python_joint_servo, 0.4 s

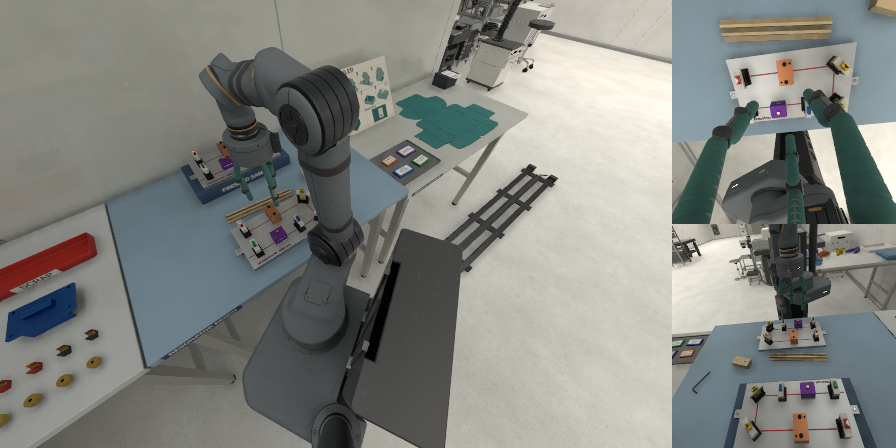R joints 85 -66 -1 106 -26 88 129, 329 -243 185, 1 0 -100, 11 -99 0, 80. Torso joints 704. Base. Camera -33 102 668, 22 -54 -81, -92 -38 0
arm.servo_j([1.479, -1.148, -0.011, 1.853, -0.446, 1.531, 2.252])
arm.gripper.move(0.080)
torso.move(0.704)
base.move(0.000, 0.000, 0.000)

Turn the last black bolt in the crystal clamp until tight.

arm.servo_j([1.476, -1.147, -0.015, 1.850, -0.453, 1.553, 2.245])
arm.gripper.move(0.079)
